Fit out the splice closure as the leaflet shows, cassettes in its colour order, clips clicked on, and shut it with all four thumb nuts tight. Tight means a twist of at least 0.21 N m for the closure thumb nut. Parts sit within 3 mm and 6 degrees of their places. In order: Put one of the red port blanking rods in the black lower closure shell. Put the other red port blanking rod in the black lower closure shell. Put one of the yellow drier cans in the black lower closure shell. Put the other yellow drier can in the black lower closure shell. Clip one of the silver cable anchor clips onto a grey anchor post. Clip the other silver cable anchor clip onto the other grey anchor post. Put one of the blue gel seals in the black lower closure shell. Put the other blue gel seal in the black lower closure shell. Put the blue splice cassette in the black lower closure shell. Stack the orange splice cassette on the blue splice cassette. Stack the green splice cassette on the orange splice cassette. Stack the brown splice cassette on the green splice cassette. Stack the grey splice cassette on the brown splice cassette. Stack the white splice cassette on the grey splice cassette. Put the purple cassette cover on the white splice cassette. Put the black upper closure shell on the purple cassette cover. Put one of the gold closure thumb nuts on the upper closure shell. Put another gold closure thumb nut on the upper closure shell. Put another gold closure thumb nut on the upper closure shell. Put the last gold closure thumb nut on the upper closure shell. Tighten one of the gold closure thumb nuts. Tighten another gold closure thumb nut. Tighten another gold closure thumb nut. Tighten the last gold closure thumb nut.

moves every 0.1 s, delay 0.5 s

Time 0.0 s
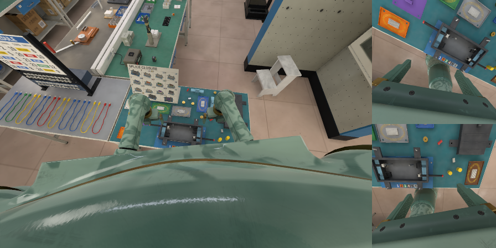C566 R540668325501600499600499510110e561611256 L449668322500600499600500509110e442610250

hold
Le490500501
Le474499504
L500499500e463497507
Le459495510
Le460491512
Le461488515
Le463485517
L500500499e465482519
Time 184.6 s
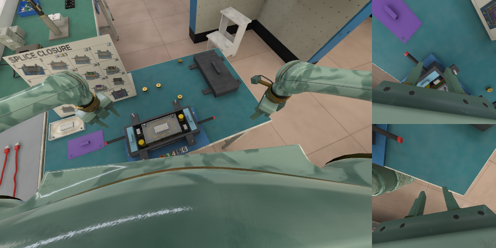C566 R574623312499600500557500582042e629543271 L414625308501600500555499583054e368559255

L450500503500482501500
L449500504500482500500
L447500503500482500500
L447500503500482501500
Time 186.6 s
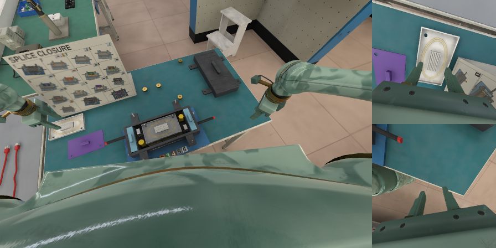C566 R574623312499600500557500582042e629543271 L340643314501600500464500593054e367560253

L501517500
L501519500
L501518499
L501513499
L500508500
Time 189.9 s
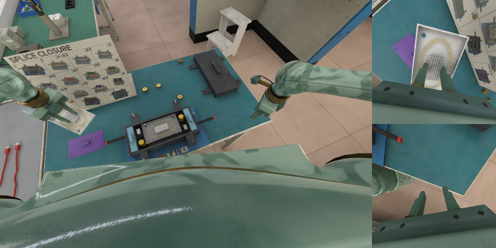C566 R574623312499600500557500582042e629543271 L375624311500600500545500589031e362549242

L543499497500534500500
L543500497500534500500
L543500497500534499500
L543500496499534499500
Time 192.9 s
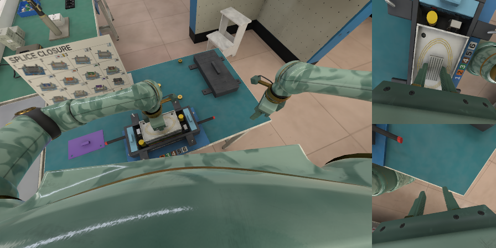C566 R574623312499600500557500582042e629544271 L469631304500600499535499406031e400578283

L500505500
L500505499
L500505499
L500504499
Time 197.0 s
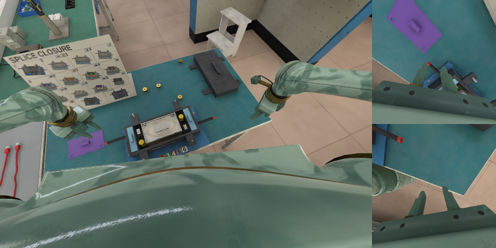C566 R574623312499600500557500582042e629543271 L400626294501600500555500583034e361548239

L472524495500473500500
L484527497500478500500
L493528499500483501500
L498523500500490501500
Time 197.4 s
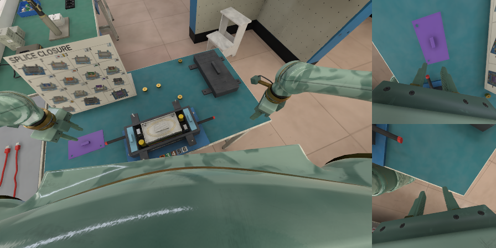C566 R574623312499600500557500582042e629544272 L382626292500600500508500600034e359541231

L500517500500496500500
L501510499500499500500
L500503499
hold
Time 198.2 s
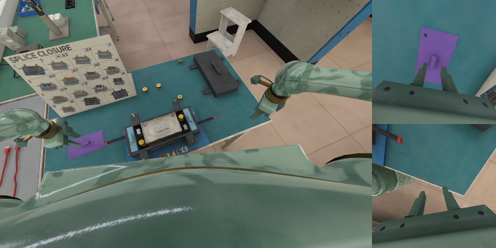C566 R574623312499600500557500582042e629543271 L372643290500600499465501594034e360546233

L501517499
L501518499501500500500
L501516499
L500513499
L500508500
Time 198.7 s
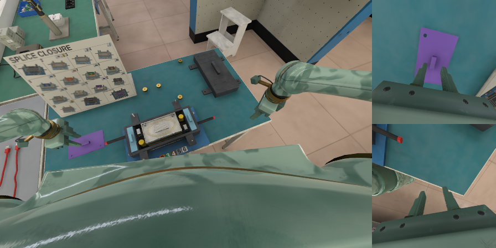C566 R574623312499600500557500582042e629544272 L372645290500600499465501594034e360546233

L500504500
hold
hold
L500500500500500500466
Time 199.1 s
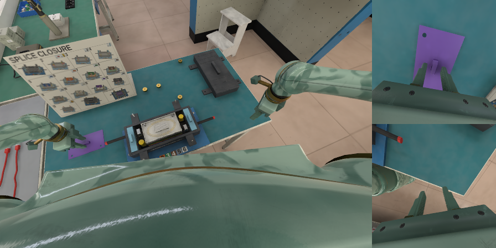C566 R574623312499600500557500582042e629544272 L372652290500600500465500594034e361550235

hold
hold
hold
hold
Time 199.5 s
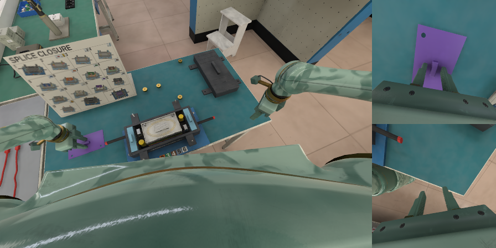C566 R574623312499600500557500582042e629543271 L372654290500600500465500594034e361552235

hold
L500490499
L500479499
L500470500
L501464500500501500500
L503457500500505500500
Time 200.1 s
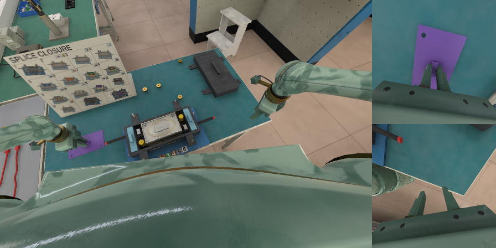C566 R574623312499600500557500582042e629543272 L372654290500600500465500594013e361552236

L507453501500511500500
L519459503499521500500
L531472504499529500500
L538485506499533500500
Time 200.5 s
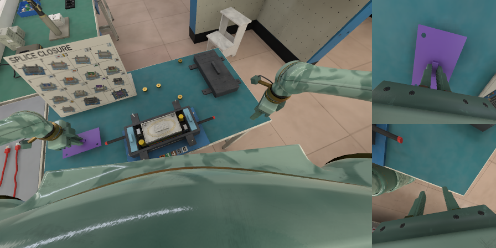C566 R574623312499600500557500582042e629543272 L372646290500600500465500594013e360547233

L539494506500533500500
L537499506500533500500
L535500505500532500500
L535500505500532499500
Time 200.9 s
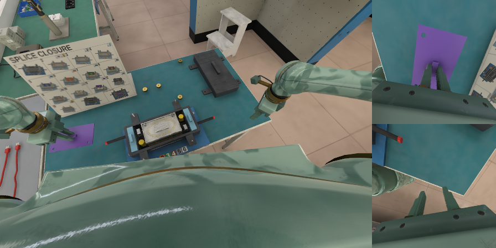C566 R574623312499600500557500582042e629544272 L378627291500600500487499599013e359539229

L534499505500533499500
L532499504500533500500
L532500504500532500500e507515522
L532500504500532500500e508514523
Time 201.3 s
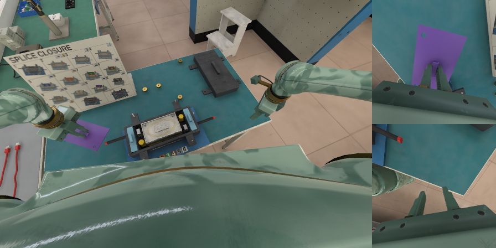C566 R574623312499600500557500582042e629544271 L392624293499600500530500596013e360544233

L531499505500533500500
L531499505500533500500
L532500504500533500500
L532500504500532500500
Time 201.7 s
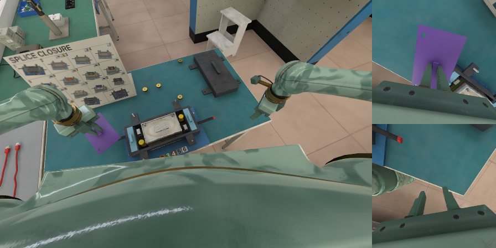C566 R574623312499600500557500582042e629543272 L408624295500600500575500566013e362551241

L531499504500532500500
L532499505500533500500
L532500505500533500500
L533500505500532500500
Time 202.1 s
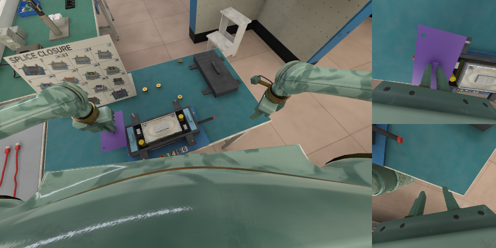C566 R574623312499600500557500582042e629544272 L420624297500600500596500529013e366557250

L535499505501532500500
L537499505501533500500
L537500505500532500500
L538500505500531500500
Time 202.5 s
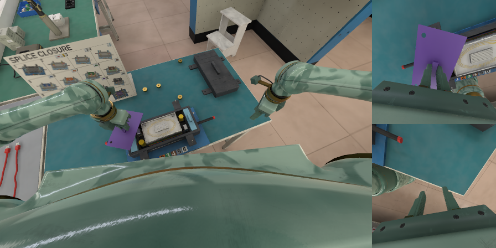C566 R574623312499600500557500582042e629544272 L435624299500600500597500474013e372564261

L537501505500528500500
L533503505500523500500
L527506504501518499500e524513510
L518510503501511499500
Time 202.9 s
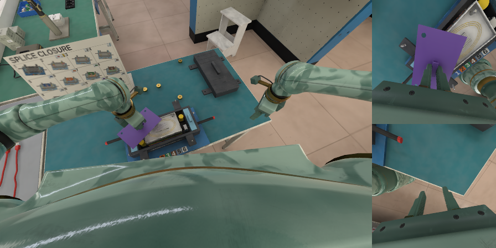C566 R574623312499600500557500582042e629544272 L450624301500600500573500432013e382569272

L510512501500505500500
L504508500
hold
hold
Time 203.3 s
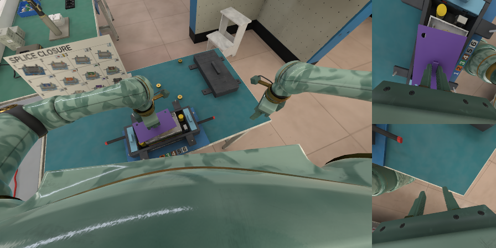C566 R574623312499600500557500582042e629544271 L465626303499600500542500409013e395573282

hold
hold
hold
L501500500
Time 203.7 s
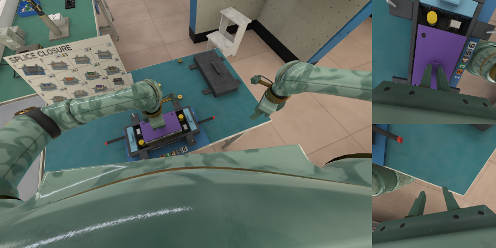C566 R574623312499600500557500582042e629543271 L469629304499600500535500406013e401577283

L501501500500501500500
L500503500
L500505500
L500505500
L500505499
L500505499
L500505500
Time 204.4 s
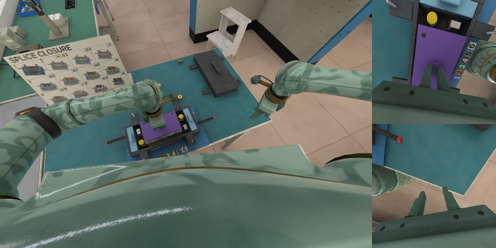C566 R574623312499600500557500582042e629543271 L469630304499600500535500406013e401578283

L500505500
L500499500
hold
hold
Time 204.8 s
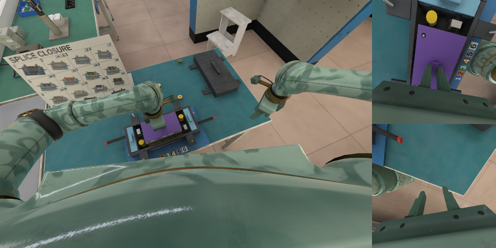C566 R574623312499600500557500582042e629543271 L469632304499600500534500406013e401579282

L500500499
hold
hold
L500500500500500500511
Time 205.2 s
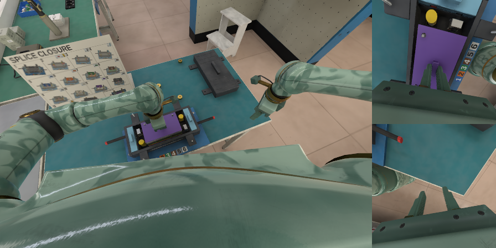C566 R574623312499600500557500582042e629544272 L469633304499600500534500406013e401579282

hold
hold
hold
L500499499
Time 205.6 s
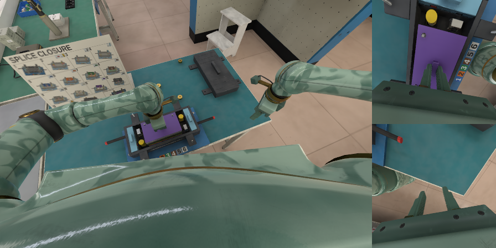C566 R574623312499600500557500582042e629543272 L469633304499600500534500406013e401579282

L499492499500499499500
L497483499500498499500
L490477499501497500500
L481475498500495500500
L468480496500493500500
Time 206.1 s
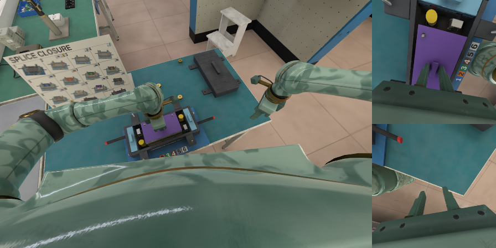C566 R574623312499600500557500582042e629543271 L469633304499600500534500406024e401579282

L457488495500491500500
L450496493499490500500e461489467
L448499493499489500500e462489462
L448500493500488500500e465486460
